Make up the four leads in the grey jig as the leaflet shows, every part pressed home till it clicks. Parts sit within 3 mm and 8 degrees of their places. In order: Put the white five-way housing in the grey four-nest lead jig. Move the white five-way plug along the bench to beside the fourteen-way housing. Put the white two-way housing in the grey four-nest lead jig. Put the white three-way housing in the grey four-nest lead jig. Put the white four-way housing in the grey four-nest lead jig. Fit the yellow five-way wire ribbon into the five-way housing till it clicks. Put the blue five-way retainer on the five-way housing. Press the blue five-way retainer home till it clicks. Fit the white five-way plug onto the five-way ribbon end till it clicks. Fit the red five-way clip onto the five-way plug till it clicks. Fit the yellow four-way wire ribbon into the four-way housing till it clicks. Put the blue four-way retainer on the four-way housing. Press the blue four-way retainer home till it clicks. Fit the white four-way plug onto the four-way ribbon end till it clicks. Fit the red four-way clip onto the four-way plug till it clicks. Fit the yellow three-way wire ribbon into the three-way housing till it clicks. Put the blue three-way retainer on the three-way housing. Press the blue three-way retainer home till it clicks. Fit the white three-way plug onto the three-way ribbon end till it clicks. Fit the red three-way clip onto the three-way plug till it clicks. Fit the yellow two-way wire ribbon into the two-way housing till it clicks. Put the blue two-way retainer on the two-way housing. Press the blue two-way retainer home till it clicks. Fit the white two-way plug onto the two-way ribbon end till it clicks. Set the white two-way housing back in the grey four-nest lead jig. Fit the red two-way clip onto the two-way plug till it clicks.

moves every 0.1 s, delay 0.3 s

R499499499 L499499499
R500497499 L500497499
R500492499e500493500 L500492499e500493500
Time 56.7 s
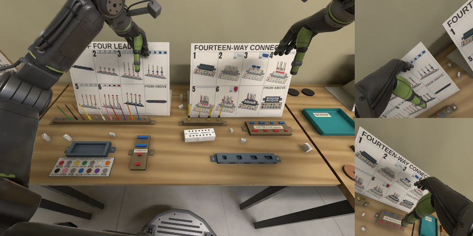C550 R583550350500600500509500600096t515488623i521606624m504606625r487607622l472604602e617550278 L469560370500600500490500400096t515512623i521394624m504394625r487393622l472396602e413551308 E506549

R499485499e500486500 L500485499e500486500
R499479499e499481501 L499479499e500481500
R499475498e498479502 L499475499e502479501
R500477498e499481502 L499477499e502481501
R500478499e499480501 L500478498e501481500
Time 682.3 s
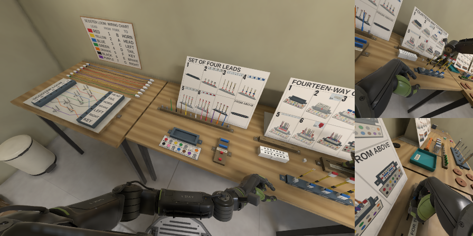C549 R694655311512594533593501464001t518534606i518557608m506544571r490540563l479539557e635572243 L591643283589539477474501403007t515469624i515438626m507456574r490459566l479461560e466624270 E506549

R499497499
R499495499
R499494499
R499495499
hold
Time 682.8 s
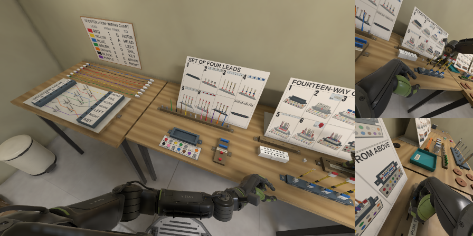C549 R694655311512594533593501464001t517534606i518557608m506544566r490541560l479540554e635572243 L591643283589539477474501403007t515469624i515438626m507456574r490459566l479461560e466624270 E506549

hold
hold
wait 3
R498490499500500499500
R498480499500500497500
R498466497500500495500
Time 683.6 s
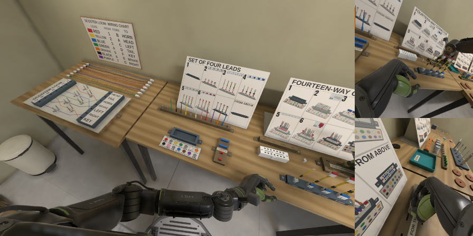C549 R694654311512594533593501464001t517534606i518557608m506544566r490541559l479540554e636571243 L591643283589539477474501403007t515469624i515438626m507456574r490459566l479461560e466624270 E506549

R496456493500500494500
R494450489500500494500
R492449485500500496500
R488452479
R484456474501500499500
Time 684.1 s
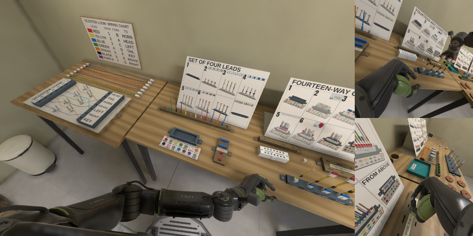C549 R693638309519592533593493464001t517534606i518557608m506544566r490541559l479540554e638565236 L591643283589539477474501403007t515469624i515438626m507456574r490459566l479461560e466624269 E506549

R477464468
R471473464500501500500e495476461
R465486462e493482466
R461498463e492484470
R458509468e493486479
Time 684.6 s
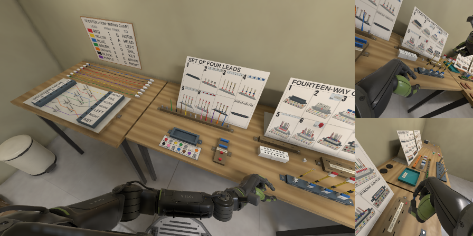C549 R685615296523591534593490464001t517534606i518557608m506544566r490541559l479540554e639550218 L591643283589539477474501403007t515469624i515438626m507456574r490459566l479461560e466624270 E506549

R456517474500500500500
R454523480 L499500500
R454526486
R454528494499501501500
R454529501
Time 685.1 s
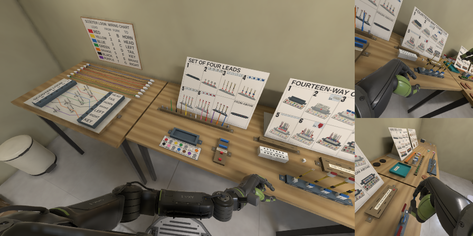C549 R664618279524591534592489463001t517534606i518557608m506544566r490541559l479540554e636543204 L591644283589539477474501403007t515469624i515438626m507456574r490459566l479461560e466624270 E506549

R455528509500501500500
R459525514
R471516514
R484508510e500517516
R490505507e499515507 Le501502502
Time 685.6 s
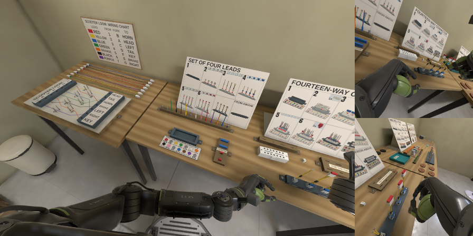C549 R639634278524591534592490462001t517534606i518557608m506544566r490541559l479540554e639551217 L591644283589539477474501403007t515469624i515438626m507456574r490459566l479461560e466624269 E506549

R490505506e499515504
R490506506
R490506507
R490503509
R490503508
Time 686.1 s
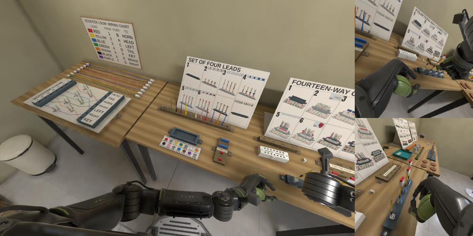C549 R631639283524591533592490461001t517534606i518557608m506544566r490541559l479540554e639563227 L591643283589539477474502403007t515469624i515438626m507456574r490459566l479461560e466624270 E506549

R491507512
R491512519
R494514522
R499513518
R502509511
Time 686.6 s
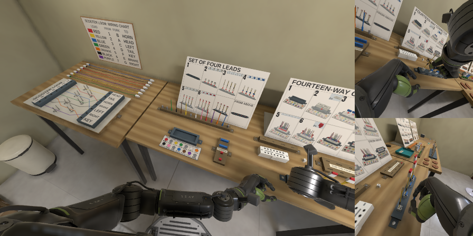C549 R627642289524591534592490461001t517534606i518557608m506544566r490541559l479540554e638570231 L591644283589539477474501403007t515469624i515438626m507456574r490459566l479461560e466624270 E506549

hold
hold
hold
hold
hold
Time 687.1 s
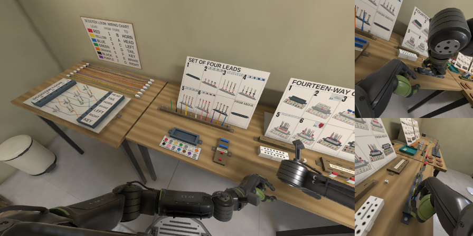C549 R626647295524591534592490461001t517534606i518557608m506544566r490541559l479540554e635577236 L591644283589539477474501403007t515469624i515438626m507456574r490459566l479461560e466624269 E506549

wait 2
R498500500500500504500
R497502501500499508500
R497502501500499509500
R498501500500499507500
R498500500500499504500
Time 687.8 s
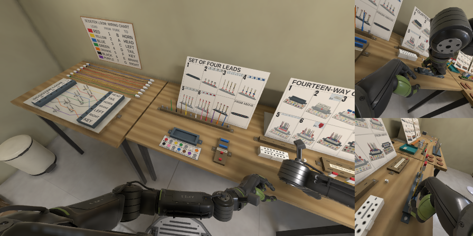C549 R626648296520592534592494462001t517534606i518557608m506544566r490541559l479540554e636576236 L591644283589539477474501403007t515469624i515438626m507456574r490459566l479461560e466624270 E506549

hold
hold
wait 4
R500499499
R500501499
R499502499500499500500
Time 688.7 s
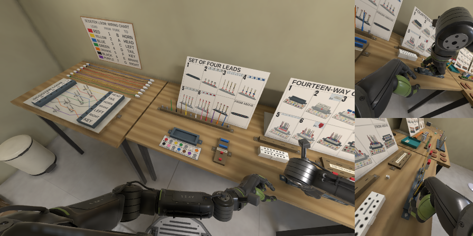C549 R625649296511594534593502463001t517534606i518557608m506544566r490541559l479540554e637574234 L591644283589539477474501403007t515469624i515438626m507456574r490459566l479461560e466624270 E506549

R499502499
R499501499
R499501499
R499501499
hold
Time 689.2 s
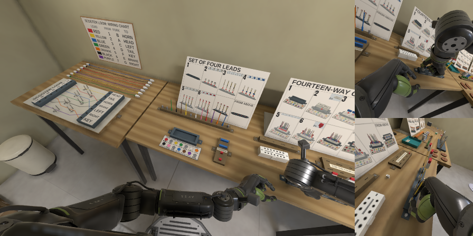C549 R625650296511594534593502464001t517534606i518557608m506544566r490541559l479540554e637574234 L591644283589539477474501403007t515469624i515438626m507456574r490459566l479461560e466624270 E506549

hold
hold
hold
hold
hold
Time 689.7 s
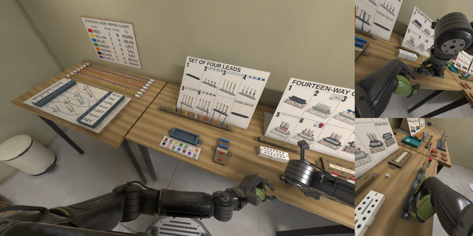C549 R625651296511594534593502464001t517534606i518557608m506544566r490541559l479540554e636574234 L591644283589539477474501403007t515469624i515438626m507456574r490459566l479461560e466624270 E506549

hold
Rt500501499i500498499
Rt500500499i500499500
Rt500498500i500502500
Rt500497500i500503500
hold
Ri499503500m500500501r500500501l500500501
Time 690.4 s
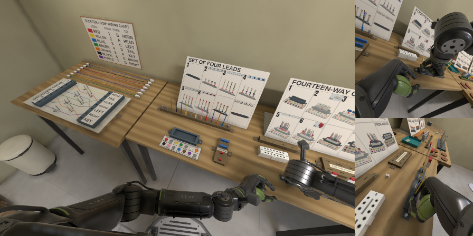C549 R625651296511594534593502464002t517534606i518558608m506544566r490541559l479540554e636574234 L591644283589539477474501403007t515469624i515438626m507456574r490459566l479461560e466624270 E506549

Rt500501501m500500504r500500502l500499502
R498499500i500501500m500500506l500499504
Rm500500502r500500502l500499504
Rm500500502r500500502
Rm500500502
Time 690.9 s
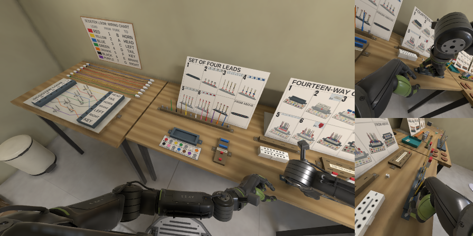C549 R625651296511594534593502464006t517532606i518562608m506543569r491541561l478539555e636574234 L591644283589539477474501403007t515469624i515438626m507456574r490459566l479461560e466624270 E506549

R499498499r499500502l501500501
Rm500500502
Rm500500502r500500502
hold
hold
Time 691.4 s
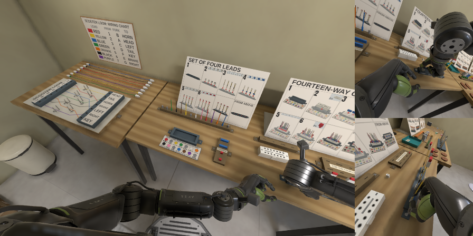C549 R625651296511594534593502464005t517532607i518562608m506543572r490541563l478539559e636574234 L591644283589539477474501403007t515469624i515438626m507456574r490459566l479461560e466624270 E506549

R498493497r500499501
R497488493
R500487483
R504490473
R507494473
R508498479
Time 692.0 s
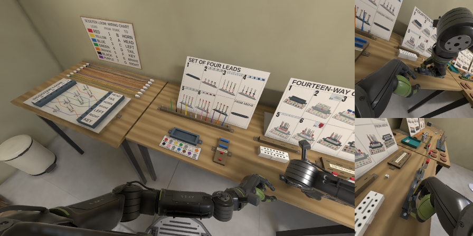C549 R625648295511594534593502464005t517532607i518562608m506543574r490540566l479539559e637573233 L591644283589539477474501403007t515469624i515438626m507456574r490459566l479461560e466624269 E506549

R504499488
hold
R499499500
hold
hold
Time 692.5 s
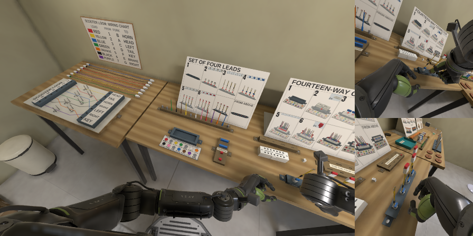C549 R628646284511593534593502464005t517532607i518562608m506543574r490540566l479539559e639563227 L591644283589539477474501403007t515469624i515438626m507456574r490459566l479461560e466624270 E506549

hold
Rt500499501i499501502
Rt501492509i498509511
Rt501479517i497526517
Rt500464515i497535512
Rt500467507i500529503
Rt498479500
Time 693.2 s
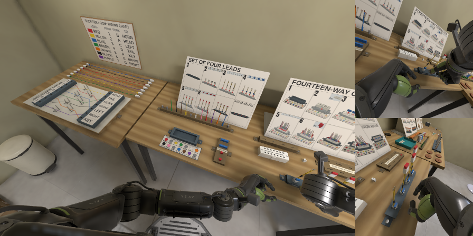C549 R628646284511594534593502464009t518530610i517565613m506543574r490540566l479539559e639563226 L591644283589539477474501403007t515469624i515438626m507456574r490459566l479461560e466624270 E506549

Rt497490498i501507498
Ri500504499
hold
hold
hold
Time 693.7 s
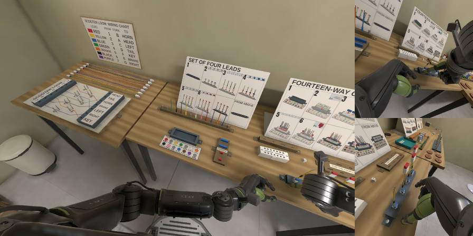C549 R628646284511594534593502464068t517490624i515603624m506543574r490540566l479539559e639563226 L591644283589539477474501403007t515469624i515438626m507456574r490459566l479461560e466624270 E506549

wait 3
R491493506503500498500t500513501i500485502e499508501
R483488512506500497500t500517501i500482502e497518501
R480487514507500496500t500515501i500484501e495526501
R481489518508500496500t500513500i500488500e493529504
R486495519507500497500t500514500i500488500
R496503516504500498500t500513500i500488500
